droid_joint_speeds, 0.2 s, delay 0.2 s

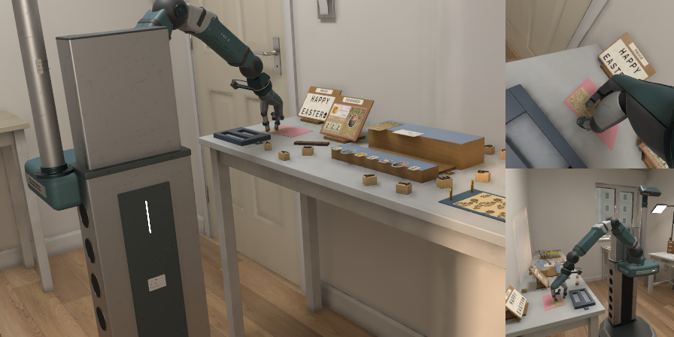R joints 77 43 86 20 0, 220 -633 821, -2 9 -100, 23 -97 -10, 14, tips 15 26 124, 15 68 126, 6 43 75. Torso joints 527. Base. Camera -1482 524 1283, 81 -51 -28, -55 -83 -8

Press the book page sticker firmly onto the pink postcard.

[-0.03, 0.10, 0.04, -0.13, 0.01, 0.85, 0.000, 0.000, 0.000, 0.000, 0.000, 0.000, 0.000, 0.000, 0.000, 0.001, 0.000, 0.000, 0.00]
